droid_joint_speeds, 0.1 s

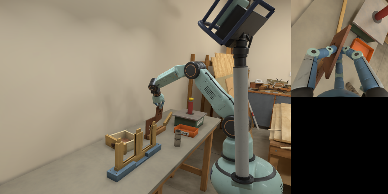R joints 12 32 78 137 -56 7, 576 -274 217, 9 -61 -79, -100 -9 -4, 1, tips 0 -16 145, 4 2 147, -5 1 147. Torso joints 274. Base. Camera -148 1068 617, 53 -82 -21, -83 -55 3

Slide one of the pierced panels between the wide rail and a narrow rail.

[-0.22, -0.49, 0.49, -0.72, 0.66, 0.06, 0.73, 0.000, 0.000, 0.000, 0.000, 0.000, 0.000, 0.000, 0.000, 0.000, 0.000, 0.000, 0.000, 0.00]
